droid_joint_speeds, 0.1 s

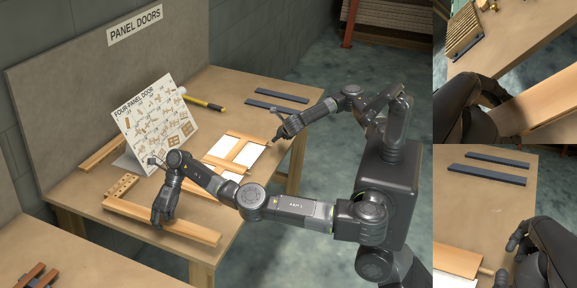R joints 94 62 -100 120 46 -105 161, 475 -378 57, 49 -5 -87, -11 -99 0, 15, tips 17 26 107, 17 68 108, 7 44 74, -10 40 66, -21 39 59. L joints 87 9 -69 29 33 -104 102, 663 279 56, 0 0 -100, 0 -100 0, 43, tips 15 -17 124, 24 -74 125, 6 -75 125, -10 -40 60, -21 -39 54. Torso joints 268. Base. Camera 65 1160 1100, 34 -75 -57, -91 -42 1

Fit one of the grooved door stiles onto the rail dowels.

[-0.02, -0.01, -0.01, -0.01, -0.01, 0.02, 0.01, 0.84, 0.000, 0.000, 0.000, 0.000, 0.000, 0.000, 0.000, 0.000, 0.000, 0.000, 0.000, 0.000, 0.000, 0.000, 0.000, 0.23, 0.02, -0.38, -0.03, 0.41, -0.04, -0.01, 0.71, 0.000, 0.000, 0.000, 0.000, 0.000, 0.000, 0.000, 0.000, 0.000, 0.000, 0.000, 0.000, 0.000, 0.000, 0.000, 0.008, 0.000, 0.000, 0.00]
